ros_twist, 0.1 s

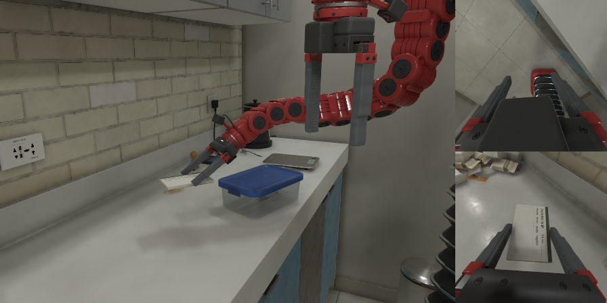R 726 -293 147, 82 9 -56, 12 -99 2, 75. L 646 227 366, 0 0 -100, 10 -99 0, 80. Camera 933 642 463, -31 -92 -25, -95 32 -1

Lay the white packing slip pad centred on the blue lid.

right_twist: {linear: {x: -0.204, y: -0.070, z: -0.002}, angular: {x: -0.03, y: -0.01, z: 0.26}}
right_gripper: {position: 0.065}
left_twist: {linear: {x: 0.005, y: 0.003, z: 0.001}, angular: {x: 0.00, y: 0.00, z: 0.00}}
left_gripper: {position: 0.080}
